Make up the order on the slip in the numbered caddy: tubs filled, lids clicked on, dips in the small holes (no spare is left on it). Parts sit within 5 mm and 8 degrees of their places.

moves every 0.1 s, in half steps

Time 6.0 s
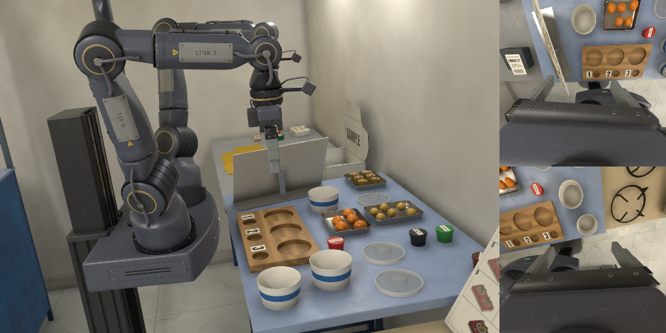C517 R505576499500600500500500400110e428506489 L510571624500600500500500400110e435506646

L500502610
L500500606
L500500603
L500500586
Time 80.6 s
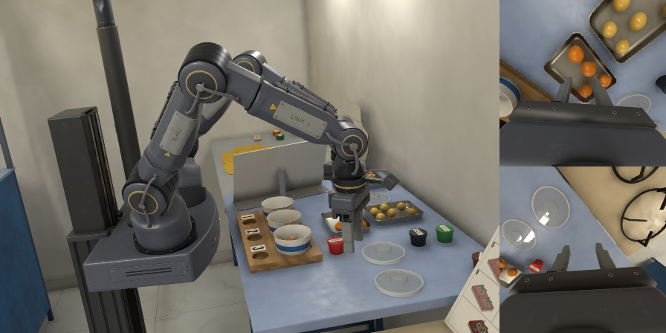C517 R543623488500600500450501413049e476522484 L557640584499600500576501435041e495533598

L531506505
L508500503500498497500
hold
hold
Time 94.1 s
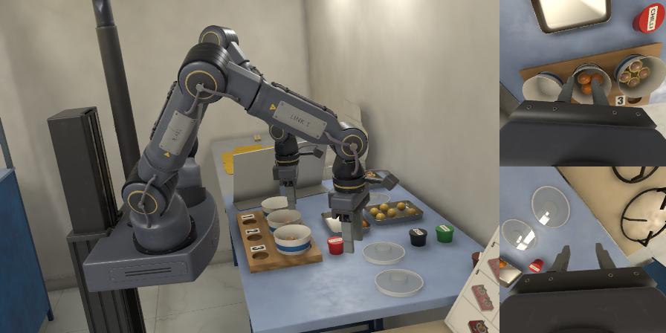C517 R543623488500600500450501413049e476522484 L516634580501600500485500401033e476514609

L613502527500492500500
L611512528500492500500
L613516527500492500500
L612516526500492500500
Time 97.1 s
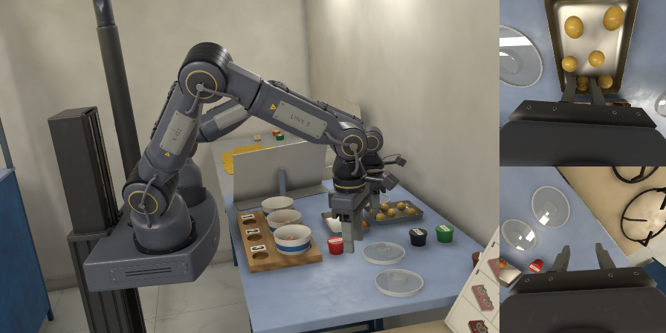C517 R543623488500600500450501413049e476522484 L578652594500600500500500400025e510557610

L479430505502498501500
L450414508
L419432511500496500500
L395452516500494500500
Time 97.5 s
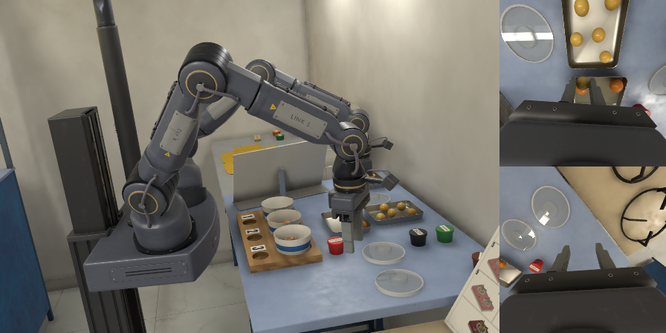C517 R543623488500600500450501413049e476522484 L567637595501600500503500400025e503541612

L385470516500492500500
L381484516500492500500
L382490517499492502500
L381492516500492503500
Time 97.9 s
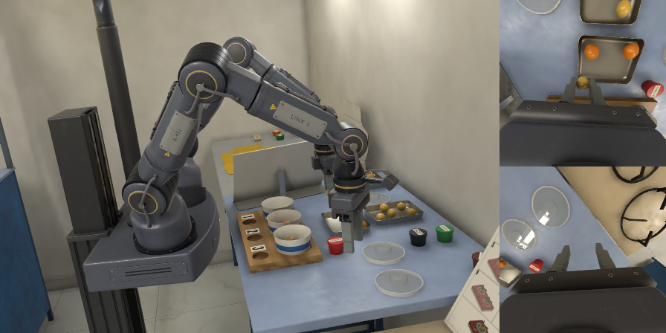C517 R543623488500600500450501413049e476522484 L543634598501600500508500400025e489524616

L381494516500492503500
L382494517500494500500
L382494517500494500500
L382492517502492501500
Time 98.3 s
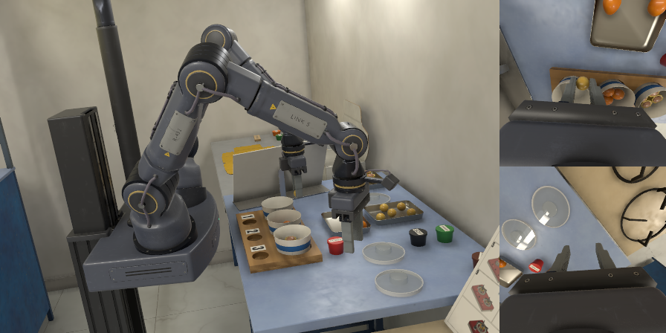C517 R543623488500600500450501413049e476522484 L522633601501600500513500401025e475514620

L384492515500492503500
L400494512499494502500
L423496511500496500500
L458498507
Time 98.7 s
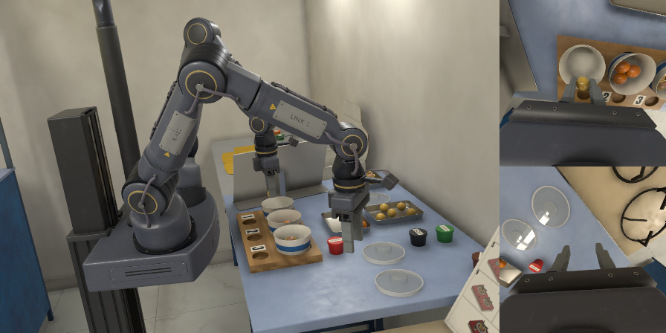C517 R542623489500600500450501413049e476522484 L501632604501600500517500402025e463508623

L485498504
hold
hold
L497522500499500502500
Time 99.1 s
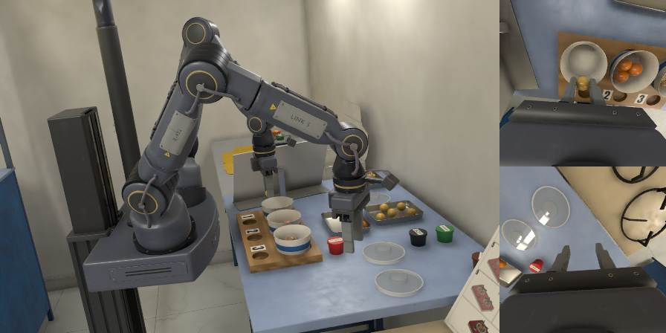C517 R543623489500600500450501413049e476522484 L501632604500600500517500402025e462507623

L497546500
L499558502
L500554500
L497548500
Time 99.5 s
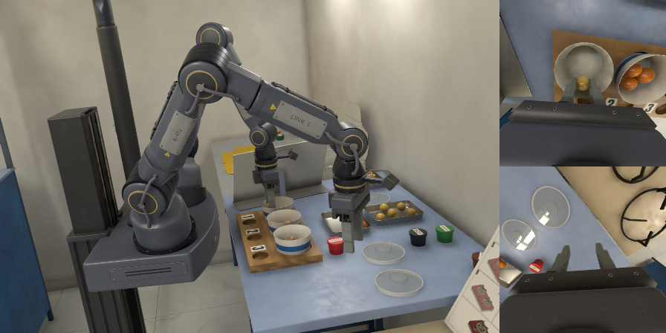C517 R543623488500600500450501413049e476522484 L501644604500600500517500402025e472512618

L497538500
L499532502
L499528502500500500506
L499516502
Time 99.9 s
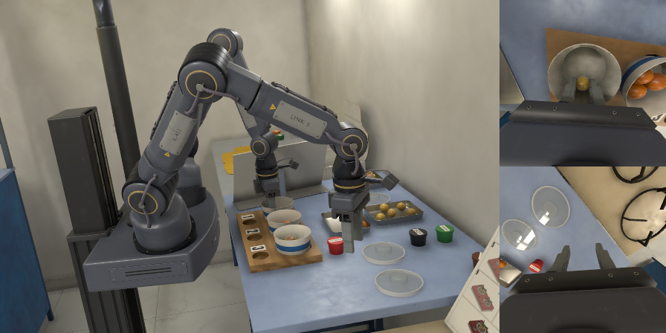C517 R543623488500600500450501413049e476522484 L500650604499600500517500402025e479516615

hold
hold
hold
hold
L503468500
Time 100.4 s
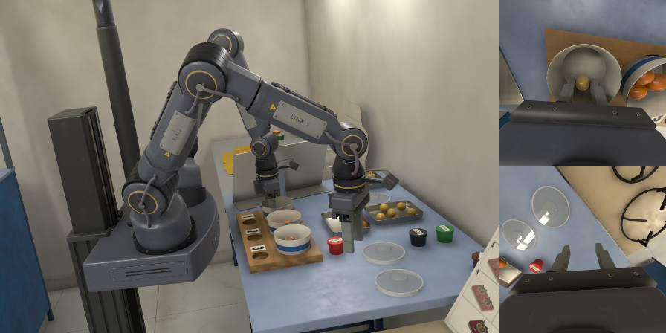C517 R543623488500600500450501413049e476522484 L500650604499600500517500402031e480517614

L510436497
L532418493500500497500
L555428492501498498503
L583450488501500498500
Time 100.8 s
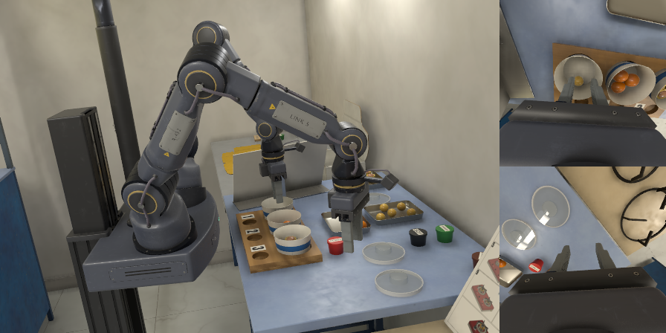C517 R542623489501600500450501413049e476522484 L507637603501600500518500402031e470511620

L598472484500500497500
L603494483
L605504484500500497500
L606510482
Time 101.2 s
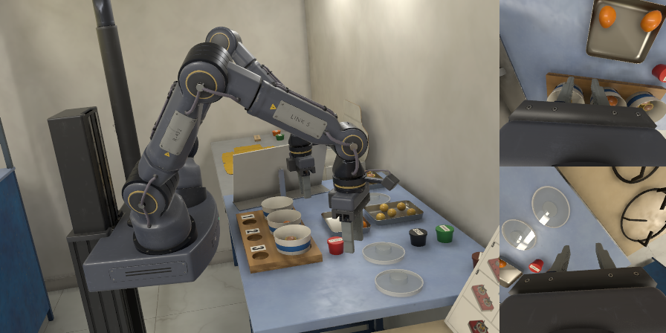C517 R543623488500600500450501413049e476522484 L530634599502600500518500402034e479516618

L603512483501500496500
L605512484
L604512486
L603512483500500497500
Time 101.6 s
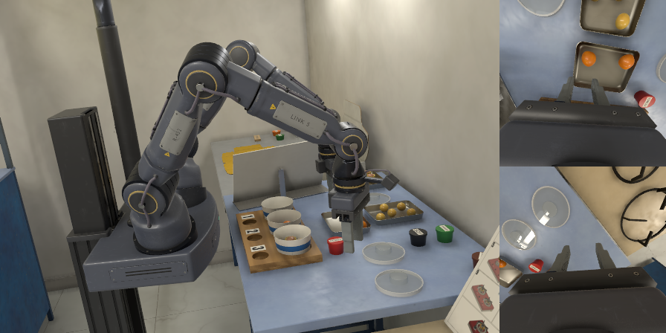C517 R543623488501600500450501413049e476522484 L552637595503600501518500402034e491526613

L603512483501500496500
L606510482
L605510484501500496500
L605512484
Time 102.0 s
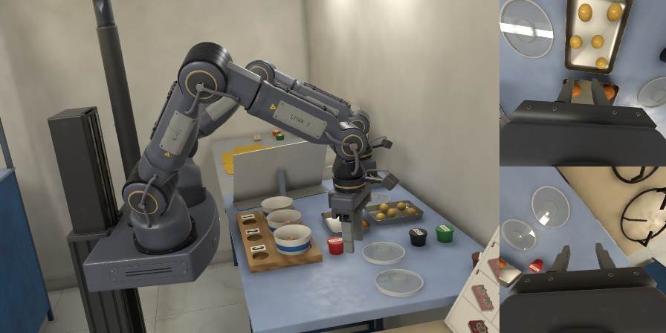C517 R543623488501600500450501413049e476522484 L574639592505600501518501402034e503541609

L600510483499500494500
L586508486
L563504491
L532502496
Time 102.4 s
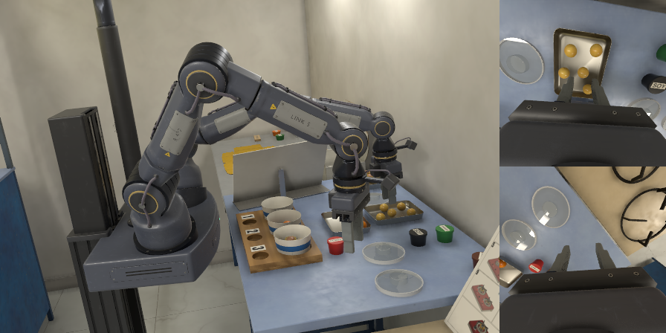C517 R543623488500600500450501413049e476522484 L590641589506600501517500402034e511561605

hold
hold
L499496502
hold
